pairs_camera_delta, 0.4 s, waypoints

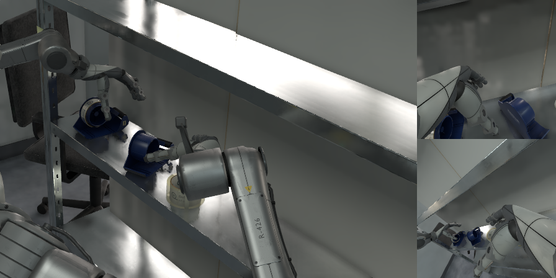R -67 19 1215, -66 -2 75, 74 -17 65, 104, tips 9 -10 133, 25 112 135, 7 113 135, -11 113 131. L -227 -90 1654, 39 87 31, -65 50 -57, 99, tips 9 6 134, 25 -109 135, 6 -109 135, -11 -109 131. Camera 849, 7 -88 -46

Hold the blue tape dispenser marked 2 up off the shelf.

R: position x=+0 y=+1 z=-1 rotation rx=+0.1 ry=+0.0 rz=+0.0 | L: position x=+42 y=+34 z=-50 rotation rx=+1.6 ry=-10.2 rz=-5.3 grip=-1 thumb thumb_x=+0 thumb_y=+0 thumb_z=+0 index index_x=+0 index_y=+0 index_z=+1 middle middle_x=+0 middle_y=+0 middle_z=+0 ring ring_x=+0 ring_y=+0 ring_z=+0
